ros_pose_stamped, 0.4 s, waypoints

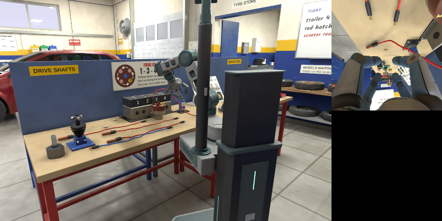R 631 9 211, 33 -59 -74, 83 -19 52, 46, tips 0 -32 157, 32 0 158, 0 32 158, -32 0 157. Base. Camera -838 534 500, 93 -25 -26, -26 -96 -1
pose: {position: {x: 0.6312, y: 0.0092, z: 0.2108}, orientation: {x: 0.771, y: 0.524, z: -0.032, w: 0.360}}
gripper: {position: 0.0458}
thumb: {thumb_x: 0.0000, thumb_y: -0.0324, thumb_z: 0.1572}
index: {index_x: 0.0323, index_y: 0.0000, index_z: 0.1576}
middle: {middle_x: 0.0000, middle_y: 0.0324, middle_z: 0.1577}
ring: {ring_x: -0.0322, ring_y: 0.0000, ring_z: 0.1572}
base: {forward: 0.0000, left: 0.0000, turn_left: 0.000}

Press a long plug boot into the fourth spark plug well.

pose: {position: {x: 0.6234, y: -0.0539, z: 0.1810}, orientation: {x: 0.891, y: 0.321, z: -0.059, w: 0.317}}
gripper: {position: 0.0463}
index: {index_x: 0.0328, index_y: 0.0000, index_z: 0.1575}
middle: {middle_x: 0.0000, middle_y: 0.0329, middle_z: 0.1576}
ring: {ring_x: -0.0323, ring_y: 0.0000, ring_z: 0.1571}
